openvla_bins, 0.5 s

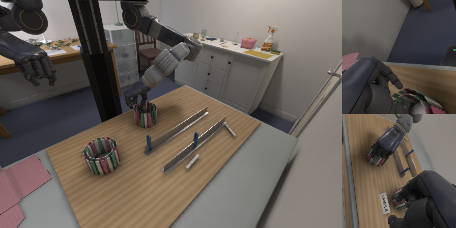R -377 -96 461, -4 79 62, 100 -1 7, 14, tips 15 26 124, 15 68 125, 7 44 74, -10 41 66, -21 39 59. L -149 -30 661, -10 79 60, 99 10 3, 12, tips 15 -28 124, 16 -66 125, 7 -44 66, -10 -42 59, -22 -41 54. Base. Camera 473, 4 -79 -61

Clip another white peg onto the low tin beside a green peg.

128 128 128 128 128 128 39 128 128 128 128 128 128 128 128 128 128 128 128 128 128 128 141 117 103 130 101 106 36 128 128 128 128 128 128 128 129 130 128 129 132 129 128 132 128 128 128
